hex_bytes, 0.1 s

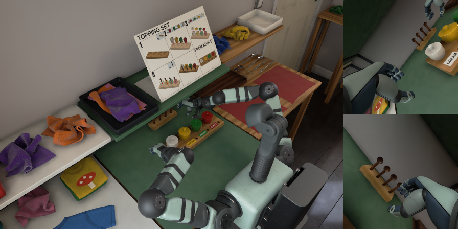R 52 1059 1155, -26 94 22, -72 -34 61, 40, tips 12 13 104, 17 66 105, 4 66 105, -11 66 102. L -62 1031 818, -15 97 21, 59 26 -77, 45, tips 13 -11 105, 18 -68 105, 3 -68 105, -10 -69 102. Base. Camera 1165, -1 69 73, 100 1 0

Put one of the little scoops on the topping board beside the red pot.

78D85287A7E17F88217CD8008008008008008008008008008008008008057FE80080080080072F800800800800800800800800800800800800800800800
